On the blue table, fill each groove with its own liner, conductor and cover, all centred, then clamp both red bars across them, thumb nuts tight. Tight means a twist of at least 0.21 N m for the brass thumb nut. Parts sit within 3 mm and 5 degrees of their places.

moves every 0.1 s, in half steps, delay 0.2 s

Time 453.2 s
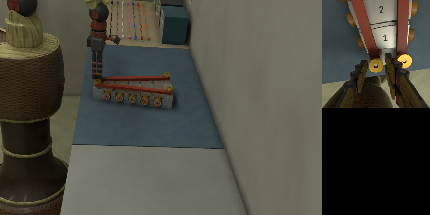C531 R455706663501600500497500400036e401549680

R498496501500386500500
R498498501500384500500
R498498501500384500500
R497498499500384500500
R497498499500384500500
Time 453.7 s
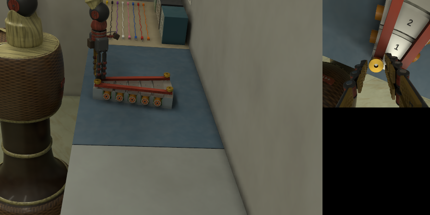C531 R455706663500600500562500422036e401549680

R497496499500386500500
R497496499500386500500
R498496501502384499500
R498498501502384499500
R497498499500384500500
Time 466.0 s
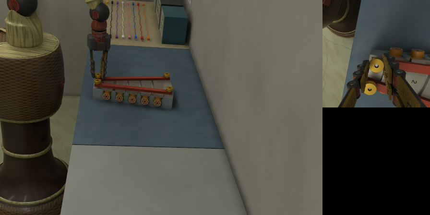C531 R455706663500600500595500530028e402549680

R499496496498612501500
R496496495498612501500
R497496497500612500500
R499498498499612496500
R499498498497606499500
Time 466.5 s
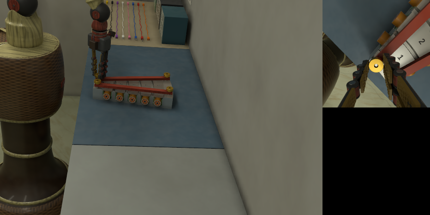C531 R455706663499600500579501438028e402549680

R497498497498578501500
R495498498498544501500
R497498499500524500500
R499498498500518500500
hold
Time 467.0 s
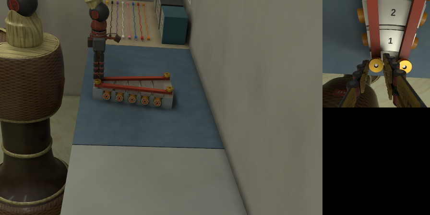C531 R454706663501600500514500401028e401549680

hold
hold
R499498496500500500510
hold
hold
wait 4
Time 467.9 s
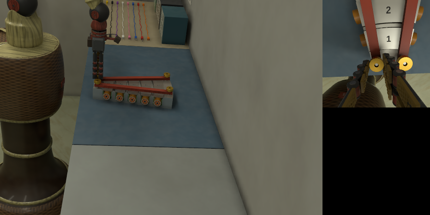C531 R455706663500600500508500400028e402549680

hold
R498496501
R498496501
hold
hold
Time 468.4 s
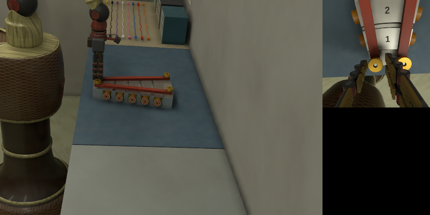C531 R455706663500600500508500400038e402549680

R498498501499500498481
hold
hold
hold
hold
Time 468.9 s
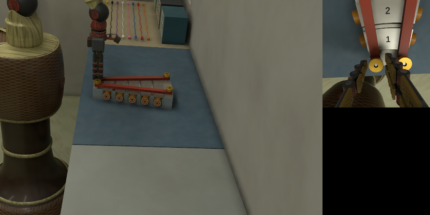C531 R455706663501600500508500400038e401549680

hold
hold
hold
R499496496500506500500
R499496496500514500500
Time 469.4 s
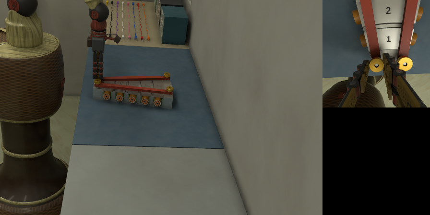C531 R455706663501600500508500400028e401549680

R499496496500516500500
hold
hold
hold
R499496496500502500510
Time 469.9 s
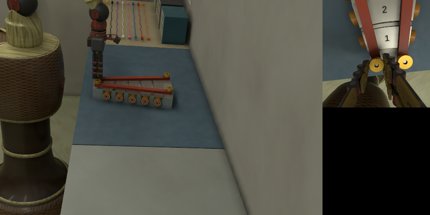C531 R455706663501600500501500400028e401549680

hold
hold
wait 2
R498498501
hold
R498498501
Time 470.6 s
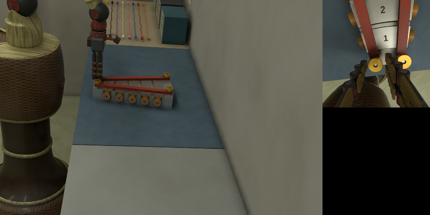C531 R455706663501600500500500400038e401549680

hold
hold
R503470501500488500503
R511448502500472500500
R530446506499444498500
R545468511500418500500
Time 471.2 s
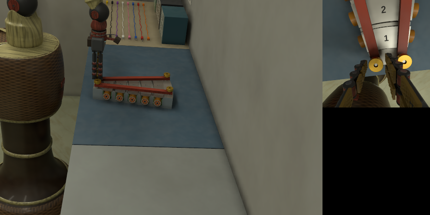C531 R455705663500600500503500400038e400548681

R558482513500404500500
R560490512502400499500
R553494510502400499500
R548494510502400499500
R547494510502400499500
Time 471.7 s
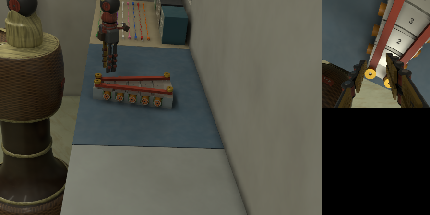C531 R468697666500600500572500430041e404548682

R548496510501400497500
R548498510501400497500
R547498510501400497500
R544498509502402499500
R544496509502402499500
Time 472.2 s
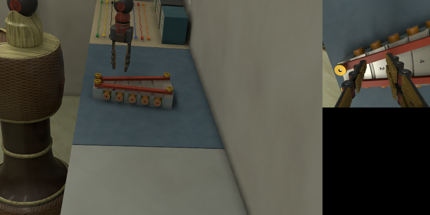C531 R481696669500600501599500511041e412551682

R544496509501400497500
R544498509501400497500
R542498510501400497500
R544498509501400497500
R546496508501400497500
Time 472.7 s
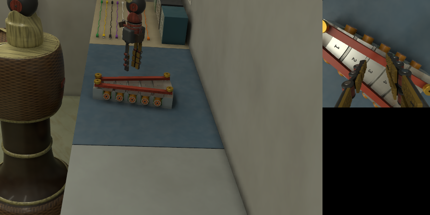C531 R491696671499600501562500578041e419554683

R544498509499400498500
R546496508501400497500
R546496508501400497500
R546498508501402497500
R547498510501402497500
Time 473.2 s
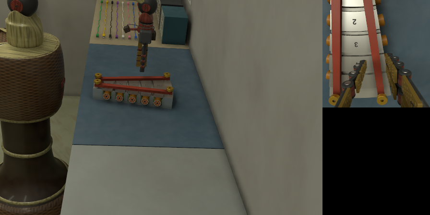C531 R503696673499600500479500598041e426558684

R548498510501400497500
R551496511501400497500
R553498510499400498500
R554500512499400498500
R558506512501400497500
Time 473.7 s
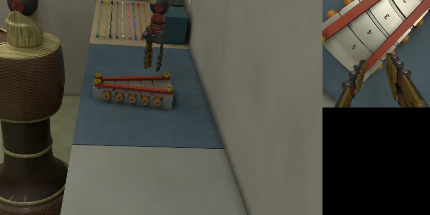C531 R516697676499600500412499547041e434563685

R557512511501406497500
R543520507501430497500
R526524505501458497500
R510516503501482497500
hold
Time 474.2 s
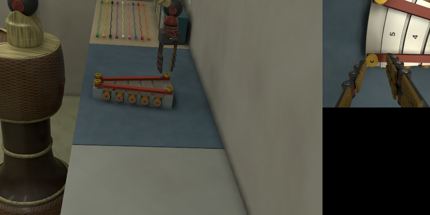C531 R531699679499600499405499469041e444571686

R497496499
hold
hold
R499506498
R499514498
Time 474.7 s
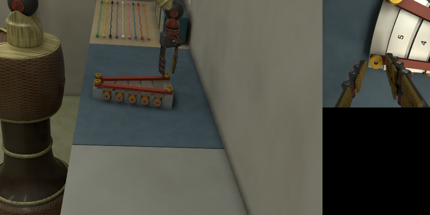C531 R532702680500600500408500461041e446572686

R497518499
R497514499
R497506499
R497500499
hold
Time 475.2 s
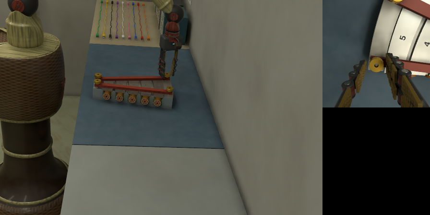C531 R532706680500600500408500461041e447574686

R497496499500500500478
hold
hold
hold
hold
hold
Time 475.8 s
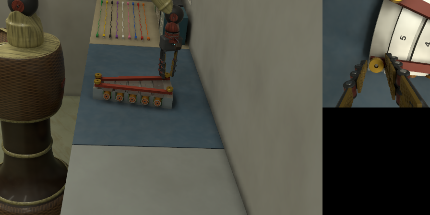C531 R532706680500600500408500461030e447575686

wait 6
R497496499
hold
hold
R497496499500544500500
R497496499500586500500
R497496499500608500500
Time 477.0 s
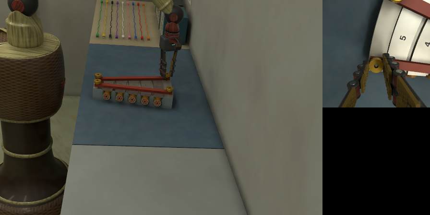C531 R532706679500600500408500461027e447575686

R497494499500610500500
R497494499500610500500
R497494499498610501500
R497494499499612503500
R497494499501612502500
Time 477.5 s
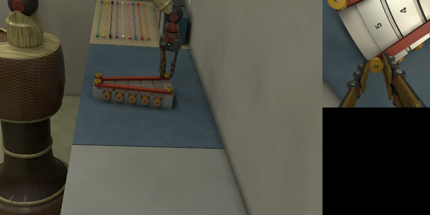C531 R532706679500600500410501545027e447574686

R497494499500612500500
R497494499500610500500
R497494499500610500500
R497494497500612500500
R497494497500612500500
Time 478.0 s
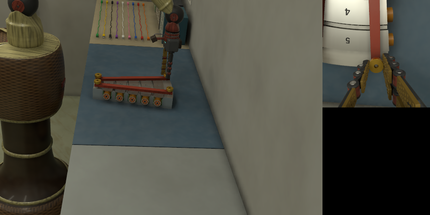C531 R532706680500600499486501599027e447575686

R497494497500612500500
R497494497498612501500
R497494497498612501500
R497494497498612501500
R497494497500612500500
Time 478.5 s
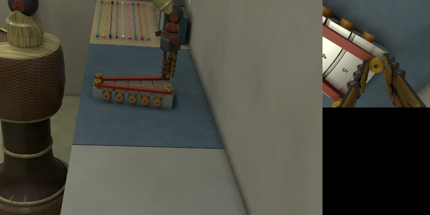C531 R532706680500600500574500568027e447575686

R497494497501612502500
R498494501501612502500
R497494499498612501500
R497492497498612501500
R496494495498610501500
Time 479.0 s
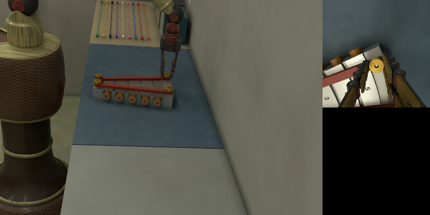C531 R532706680500600501595501468028e447575686

R494494496499606503500
R499494498500576500500
R499494496500544500500
R497494497500524500500
R497494497500518500500
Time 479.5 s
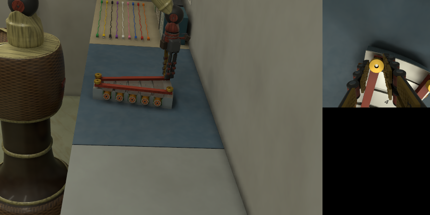C531 R532706680500600501545501411028e447575686

hold
R495492498500504500500
hold
hold
R495492498499500503510
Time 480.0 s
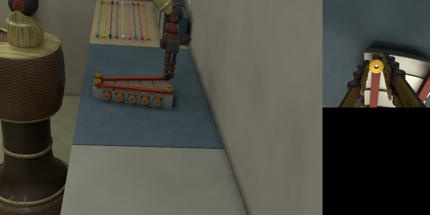C531 R532706680501600501533500405027e447574686

hold
hold
hold
R497496497
hold
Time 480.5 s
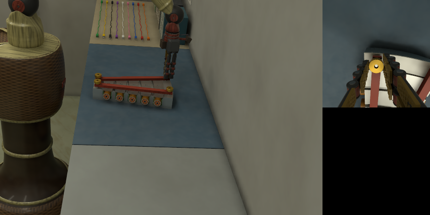C531 R532706680500600500532500405032e447574686

hold
hold
hold
hold
hold
